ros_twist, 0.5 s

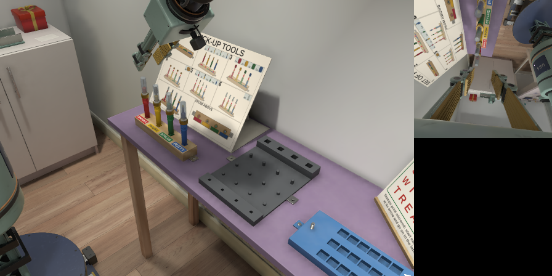R 528 -232 275, 2 69 -72, -100 1 -1, 50. Camera 74 -961 637, 54 59 -59, 74 -67 1

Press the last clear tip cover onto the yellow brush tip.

finished: true
